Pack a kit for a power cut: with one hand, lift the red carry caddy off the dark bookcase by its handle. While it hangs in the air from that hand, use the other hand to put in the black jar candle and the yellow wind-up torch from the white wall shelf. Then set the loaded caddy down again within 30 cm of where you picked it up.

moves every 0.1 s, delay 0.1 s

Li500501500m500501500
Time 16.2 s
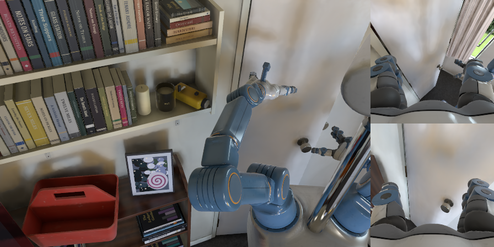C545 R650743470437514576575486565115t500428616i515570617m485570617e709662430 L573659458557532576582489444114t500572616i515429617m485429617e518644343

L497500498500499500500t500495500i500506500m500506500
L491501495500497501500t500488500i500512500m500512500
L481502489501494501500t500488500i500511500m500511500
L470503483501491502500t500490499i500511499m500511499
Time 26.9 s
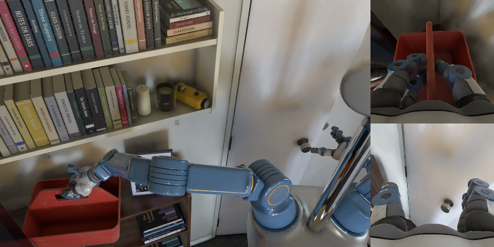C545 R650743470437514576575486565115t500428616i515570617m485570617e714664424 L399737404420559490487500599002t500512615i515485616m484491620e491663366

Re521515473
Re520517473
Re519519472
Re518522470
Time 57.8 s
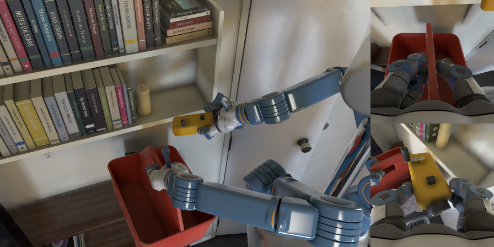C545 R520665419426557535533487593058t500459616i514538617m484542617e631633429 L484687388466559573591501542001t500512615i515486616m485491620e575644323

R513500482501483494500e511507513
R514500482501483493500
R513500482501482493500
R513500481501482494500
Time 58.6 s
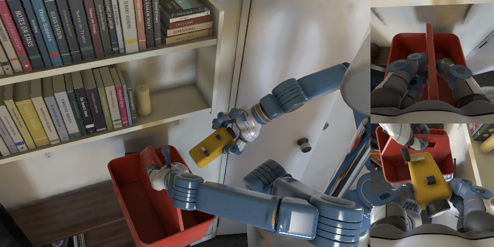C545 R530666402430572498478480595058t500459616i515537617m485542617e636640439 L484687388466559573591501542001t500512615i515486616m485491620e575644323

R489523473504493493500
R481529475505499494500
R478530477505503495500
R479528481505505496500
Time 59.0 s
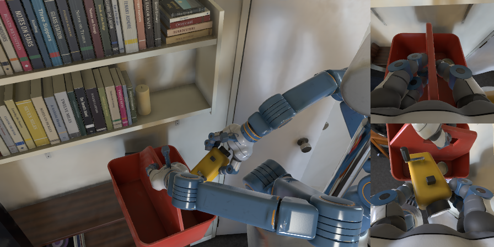C545 R524678391439579498467477592058t500459616i515537617m485542617e624641435 L484687388466559573591501542001t500512615i515486616m485491620e575644323

R485521486504504497500
R491512492502502498500
R496505497
hold
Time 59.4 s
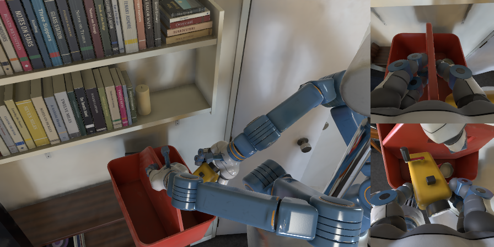C545 R518686386443582505471474592058t500459616i515537617m485542617e613641428 L484687388466559573591501542001t500512615i515486616m485491620e575644323

hold
hold
hold
hold
R500505499501500498500
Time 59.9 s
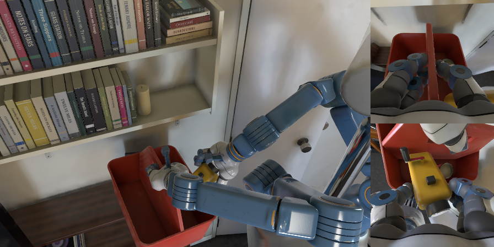C545 R518686386443582505471474592058t500459616i515537617m485542617e612641428 L484687388466559573591501542001t500512615i515486616m485491620e575644323

R498513497502500496500
R494522495504500494500
R491528494506499493500e475512489
R490524493509497495500
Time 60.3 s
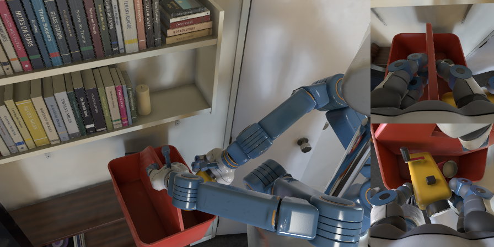C545 R516694384449585509469472591058t500459616i515537617m485542617e608643425 L484687388466559573591501542001t500512615i515486616m485491620e575644323

R491517494512495497500
R493512494512494499500
R494511494511494500500
R494513495506498499500
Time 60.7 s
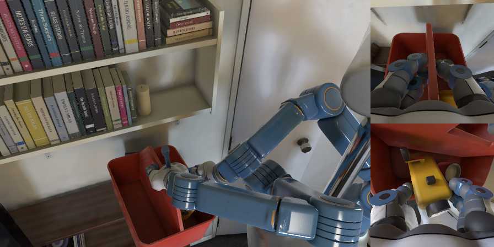C545 R511702382451585519461459582058t500459616i515537617m485542617e599646419 L484687388466559573591501542001t500512615i515486616m485491620e575644323

R495515496500502497500
R498513497496504497500
R500509499494505498500
R502508499493505498500
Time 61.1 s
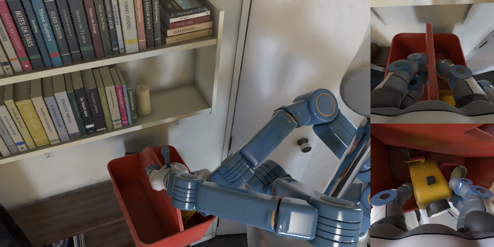C545 R509708380455587520461461583058t500459616i515537617m485542617e594648416 L484687388466559573591501542001t500512615i515486616m485491620e575644323

R502508499493505498500
R501507499494504498500
R501505500495503498500
R501502500
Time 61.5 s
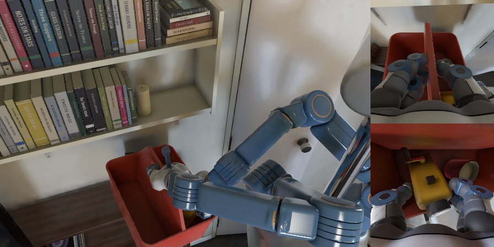C545 R509711379460590515466470589058t500459616i515537617m485542617e593651417 L484687388465559573590501543001t500513615i515486616m485491620e576645323

hold
Lt500476478m504514492
hold
R501499500t500525491i501481494m501481496
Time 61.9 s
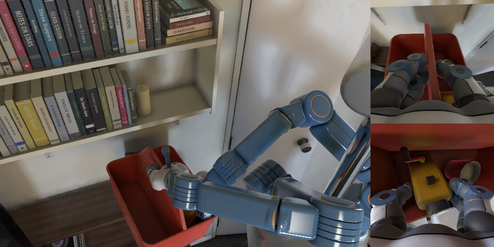C545 R509712379460591514466472590058t500459616i515537617m485542617e592652418 L484687388465559573591501543002t500513615i515485616m484491620e576644323

R500500500t500520494i501485496m501485498
R500502501t500516496i501489497m501489499
R499503501t500511498i501493499m500493500
R499504501t500508499i500495499m500495500
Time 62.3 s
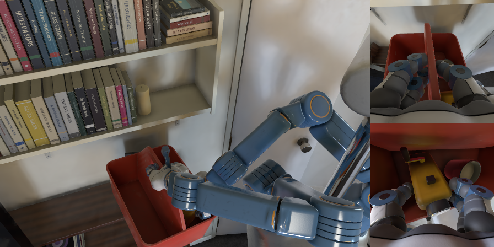C545 R509712380460591514466472590059t500458616i516538617m486542617e592652418 L484687388466559573591501542002t500513615i515486616m484491620e575644323

R499504500t500507499i500496499m500496500
R499503500t500506499i500496499m500497500
Rt500505499i500496499
Ri500497500m499498500
